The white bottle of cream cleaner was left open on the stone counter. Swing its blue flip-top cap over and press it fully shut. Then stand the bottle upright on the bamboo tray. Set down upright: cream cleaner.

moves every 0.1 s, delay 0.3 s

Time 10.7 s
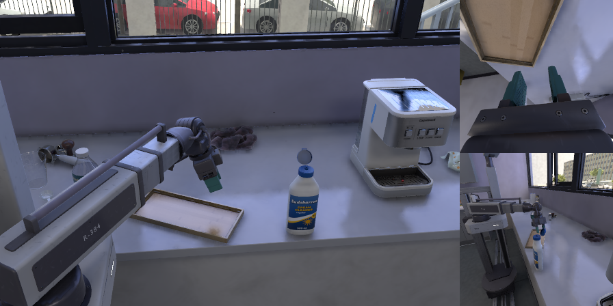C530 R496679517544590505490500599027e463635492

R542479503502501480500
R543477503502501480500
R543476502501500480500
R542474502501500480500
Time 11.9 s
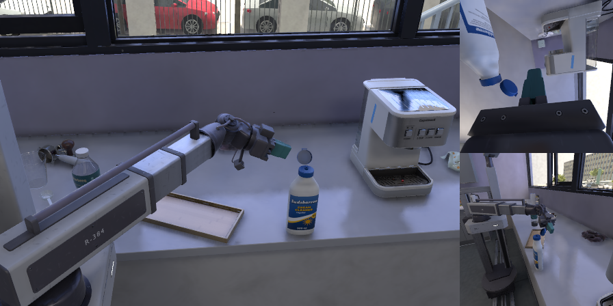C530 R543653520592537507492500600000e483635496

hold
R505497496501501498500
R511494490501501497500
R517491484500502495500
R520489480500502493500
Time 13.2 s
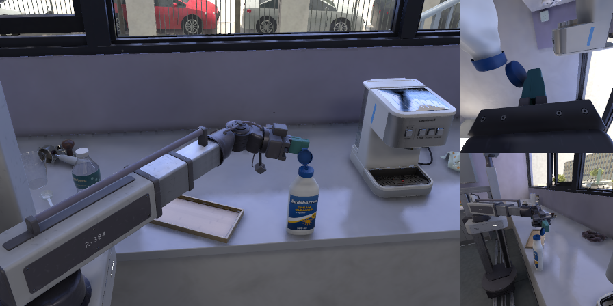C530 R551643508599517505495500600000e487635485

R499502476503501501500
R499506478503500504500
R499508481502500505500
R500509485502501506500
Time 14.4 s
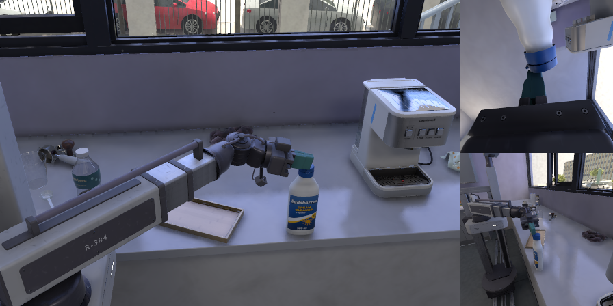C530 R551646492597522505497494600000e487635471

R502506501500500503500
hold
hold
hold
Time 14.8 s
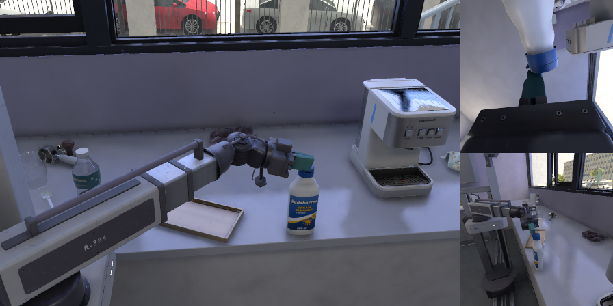C530 R551646491597524505497494600000e487635471

R501501502500500500500
R498496502499500497540
R497493505497500496540
R496492508496499496540
R499496510496499498540
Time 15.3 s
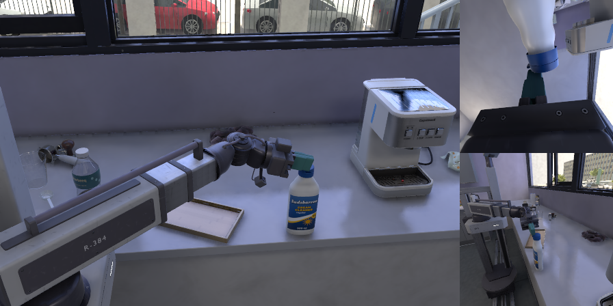C530 R551646492598522505497494600000e486635471

R500500508497499500540
R500501504499500501540
R500501502500500501540
R500500501500500500540
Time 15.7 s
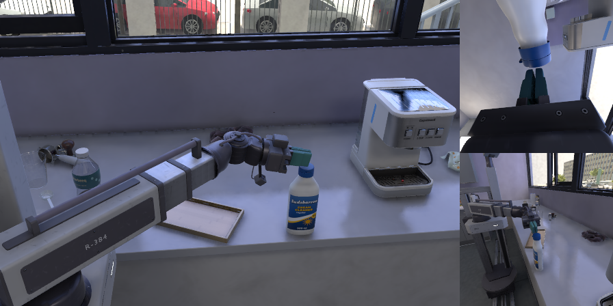C530 R550644495598518505495499600012e486635474

R500500500500500500536
hold
hold
hold
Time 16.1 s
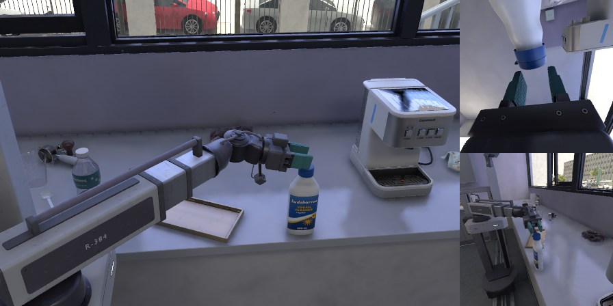C530 R550644496598519505495500600048e486635475

hold
R500508500500500505500
R501518500499500511500
R502525500499500516500
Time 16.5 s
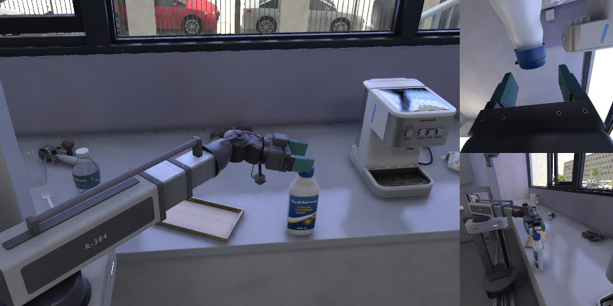C530 R550644495598519505495500600070e486635475

R502529500499500518500
R502531500500500520500
R502530500500500520469
R501525500499500517500
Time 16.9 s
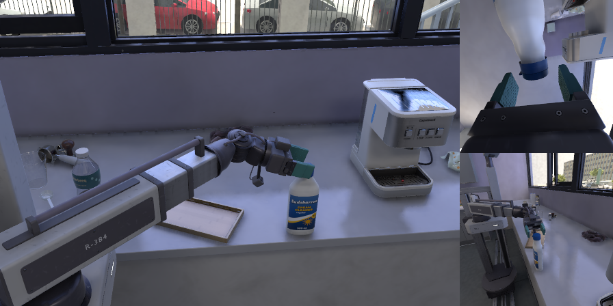C530 R551653495592538504496500600070e489635475

R500519500499499514500
R500511500
R500505500500500504500
R500501500
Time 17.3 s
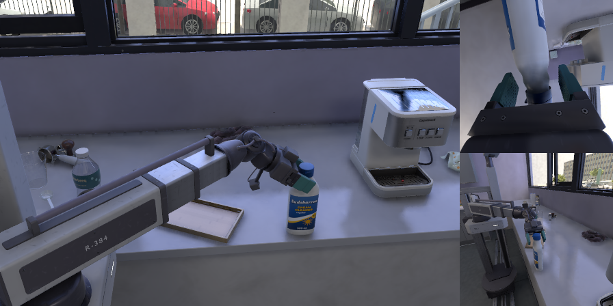C530 R551664496580559504495500600070e495635476

hold
hold
hold
R500497500500500500492
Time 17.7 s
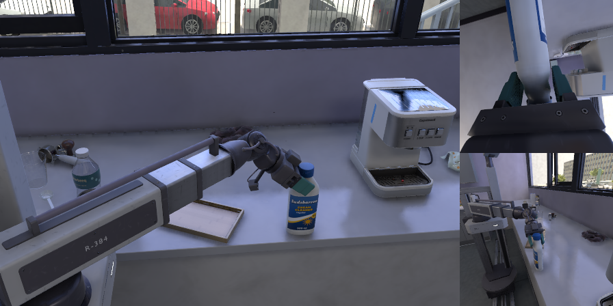C530 R551665496578562504495500600045e496635476

R500490500e500491500
R500482500e500483500
R499478499e499479500
R499478499e498481500
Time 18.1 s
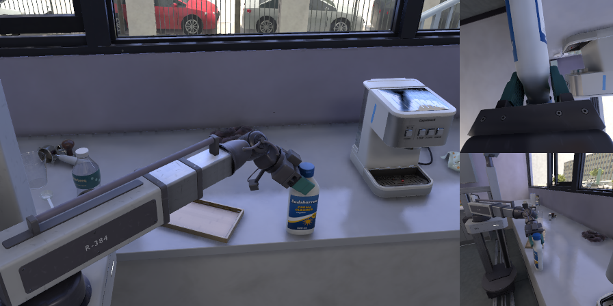C530 R552664496578562504495500600045e496633476

R499485500e499487500
Re499496500
hold
hold
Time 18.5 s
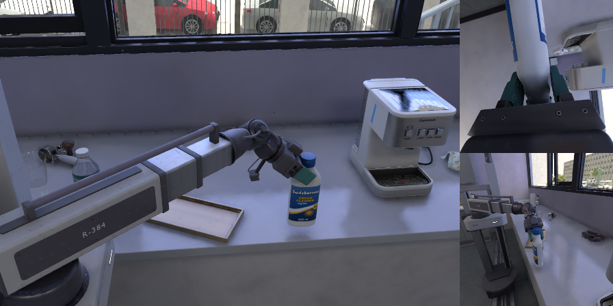C530 R552656495578562504495500600045e496625476

hold
R493499500
R485499502
R473499504
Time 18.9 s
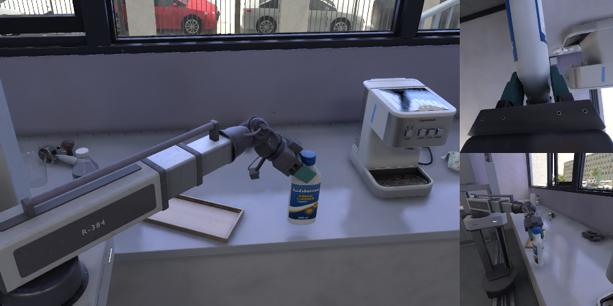C530 R552656496578562504495500600045e496625476

R463499506
R454499507
R448499508
R446499509
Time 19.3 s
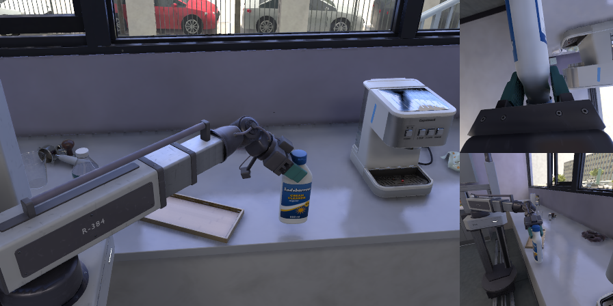C530 R539656497578562504495500600045e487625476

R445499509
R445500509
R445499509
R446499509
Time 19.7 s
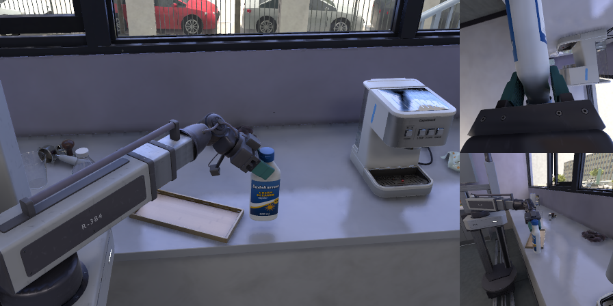C530 R517656501578562504495500600045e468625477

R447499508
R452500507
R458500507
R470499505
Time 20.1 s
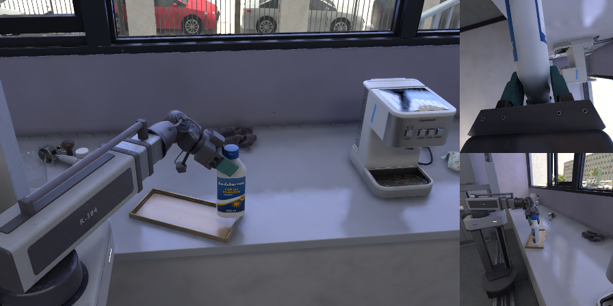C530 R494656504578562504495500600045e449625478

R480499503
R490499502
hold
hold
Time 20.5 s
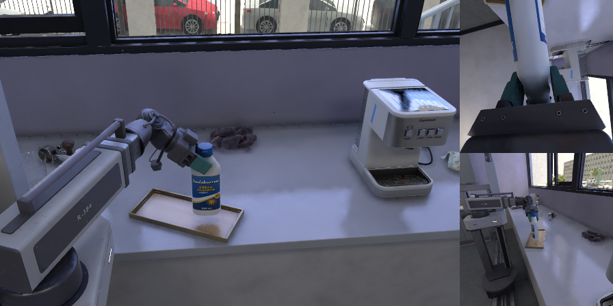C530 R483656506578562504495500600045e438625479

hold
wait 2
R499502499e499504500
R499508499e499510500
R499516500e499516500
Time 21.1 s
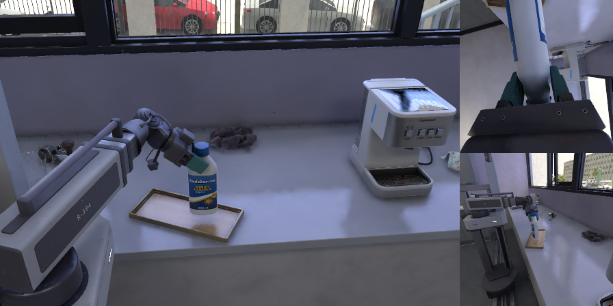C530 R483656506578562504495500600045e438625480

R499520500e499521501
R500518500e499520500
R500510500e500512500
Re500504500
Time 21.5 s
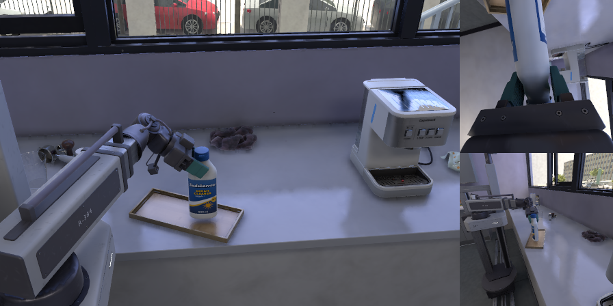C530 R482661506578562504495500600045e438631480

hold
hold
R500502500500500500513
hold
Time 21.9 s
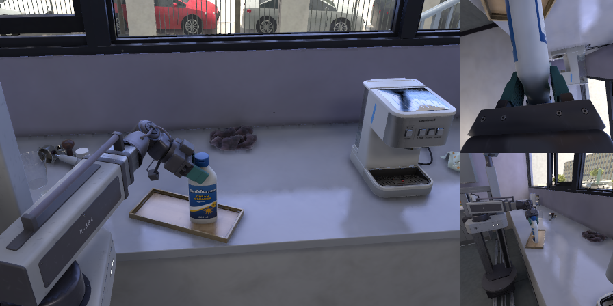C530 R482664506579562504495500600045e438634480

hold
hold
hold
hold
R500500500500500501536
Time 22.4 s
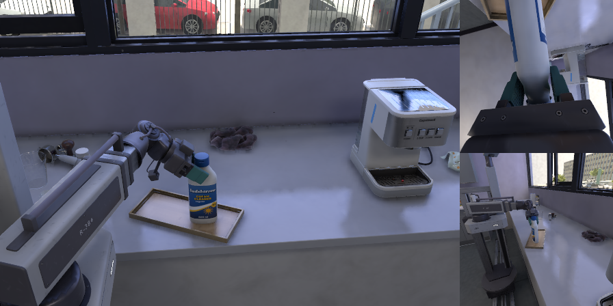C530 R482664506579561504495500600055e437634480

R495499500500500499500
R488496499501500497500
R477492499501500495500
R467489499500500492500
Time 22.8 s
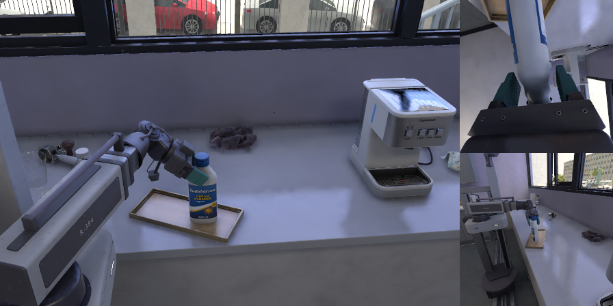C530 R482664506579562504495500600072e437634480

R461486499500500491500
R460486498500501491500
R467488499500501492500
R476491500500500494500
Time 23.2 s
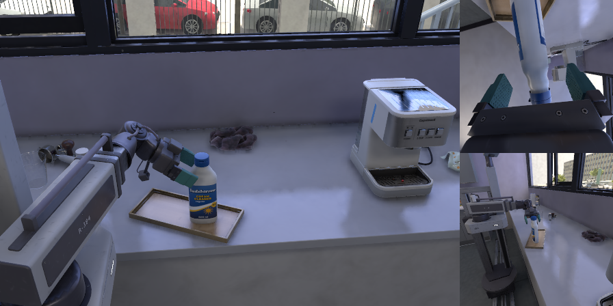C530 R469660505585553505495500600094e425634478

R487495500500500496500
hold
hold
R500501500500500500500
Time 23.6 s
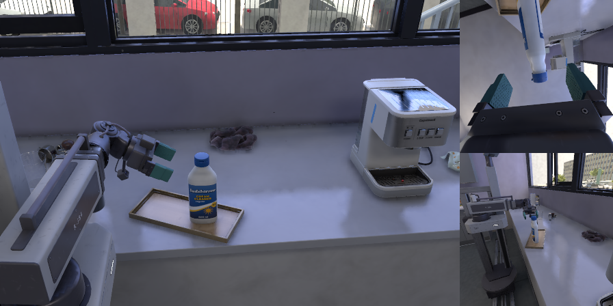C530 R459656505589545504495500600094e415634477

hold
hold
hold
hold
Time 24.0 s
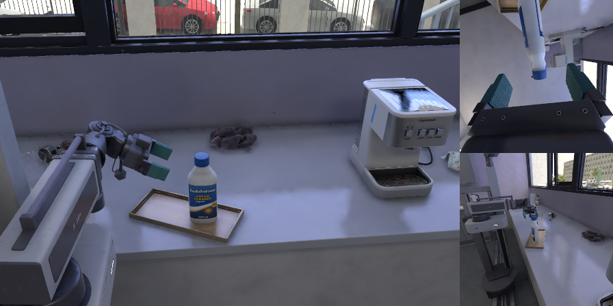C530 R458656505589545504495500600094e415634477

hold
hold
hold
hold
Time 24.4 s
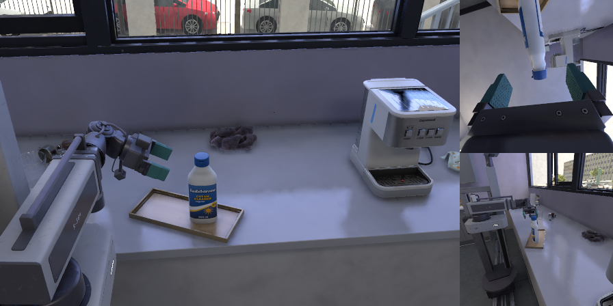C530 R458656505589545504495500600094e415634477

hold
hold
hold
hold
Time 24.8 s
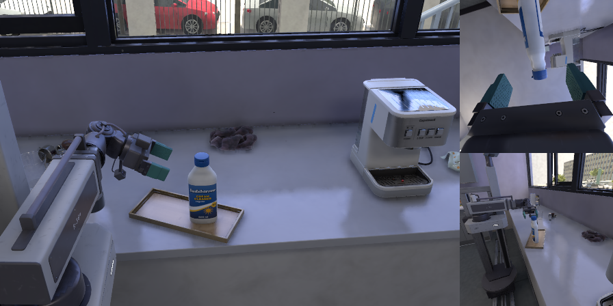C530 R458656505589545504495500600094e415634477

done
